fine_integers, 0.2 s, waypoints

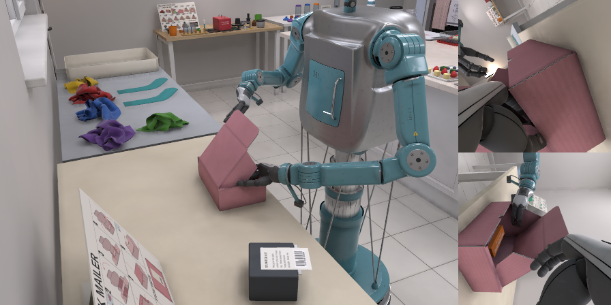R 403 -183 166, 75 7 -65, 16 95 29, 64, tips 15 6 124, 21 85 125, 4 85 125. L 492 113 83, 94 -21 -25, 21 98 -4, 0, tips 13 -40 122, 22 -52 124, 3 -53 125. Base. Camera 919 1113 718, -33 -84 -44, -92 38 -3
40285,-18299,16643,3329,22717,2514,6404,1499,567,12423,2087,8465,12529,364,8476,12512,49232,11290,8328,1641,18233,-1877,0,1302,-4002,12216,2241,-5161,12408,297,-5277,12453,0,0,0

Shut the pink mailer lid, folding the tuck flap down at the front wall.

42666,-18149,19640,5252,23326,3018,6505,1502,621,12426,2082,8633,12523,368,8655,12508,49250,11431,8024,1632,18275,-1853,0,2000,-6202,11216,1942,-3562,11608,427,-4411,11969,8,-14,0
